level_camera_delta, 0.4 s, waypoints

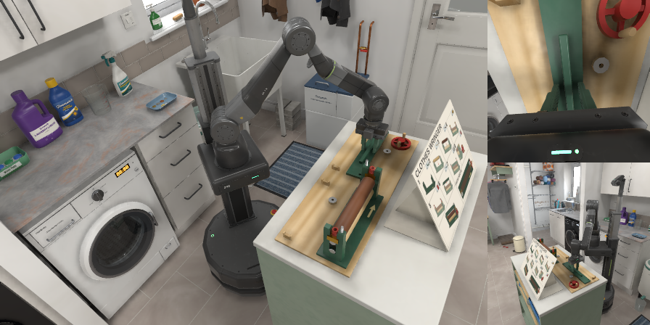R 384 893 1020, 0 100 -1, 80 0 -59, 35. Base. Camera 937, -10 66 75, 99 15 0

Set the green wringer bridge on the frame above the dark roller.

R500500500501500500465 B500500500
